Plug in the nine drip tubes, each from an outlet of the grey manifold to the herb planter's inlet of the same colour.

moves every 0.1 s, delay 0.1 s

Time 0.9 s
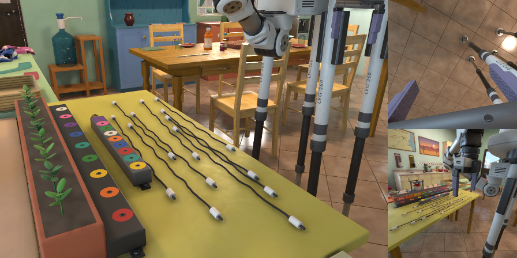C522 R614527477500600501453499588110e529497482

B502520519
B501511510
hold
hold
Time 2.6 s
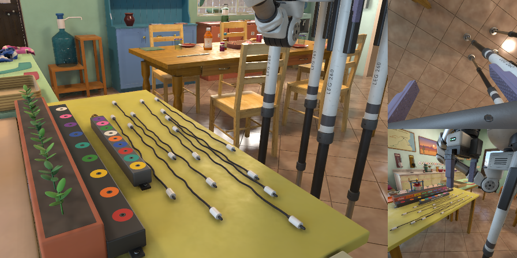C522 R620514471500600500450500587110e534484474

hold
hold
hold
hold
hold
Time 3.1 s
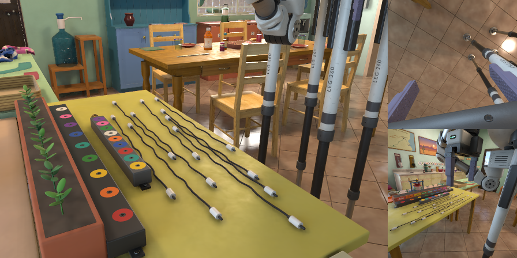C522 R620514471500600500450500587110e534484474

R501500501501501499500
R502501502502503498500
R504503504504506496500e495500502
R506505506506509494500e492500504
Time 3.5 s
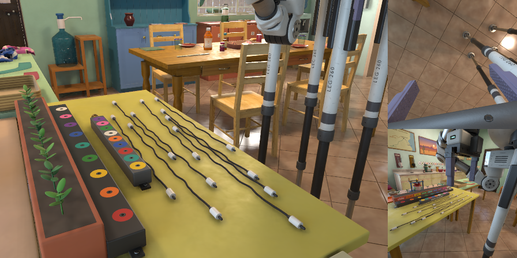C522 R621514472503600504454498589110e533484474

R507505508507512493500e490501506
R510505509510515491500e488503507
R512504510512518489500e486503509
R514503511515521488500e484504510
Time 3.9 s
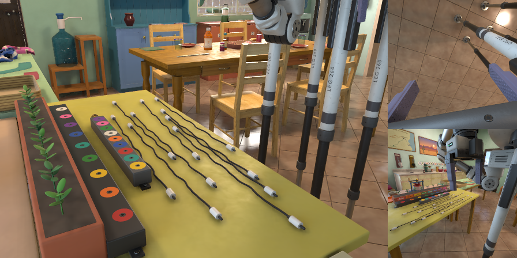C522 R625517476517597515473490596110e528485477

R516500511518525487500e482504512
R518496509520528486500e481505513
R520492506523531486500e480505515
R520487502527534485500e479506517
